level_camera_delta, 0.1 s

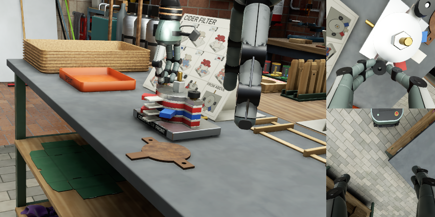R 88 87 400, 0 100 0, 15 0 99, 126, tips 0 -75 146, 12 74 147, -12 74 147. L 21 202 1041, 0 100 0, -47 0 -88, 21, tips 0 19 145, 12 -18 146, -12 -20 146. Base. Camera 317, 2 27 96, 100 -9 0

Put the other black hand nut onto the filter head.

R500500500i500500500m500500500 L499499501500557500485t500491497i500505499m500505498 B500500500
